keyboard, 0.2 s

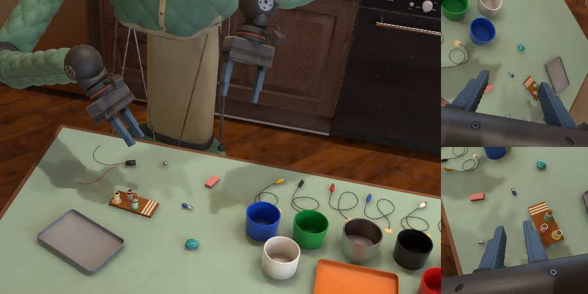R -135 979 1241, 60 71 -37, -49 -4 -87, 25. L 102 838 1241, -15 79 -59, -89 -36 -26, 70. Camera 1120, 4 62 78, 100 -7 0

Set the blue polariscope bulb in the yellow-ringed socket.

R> d33 f16 s23 i1 q2 j2
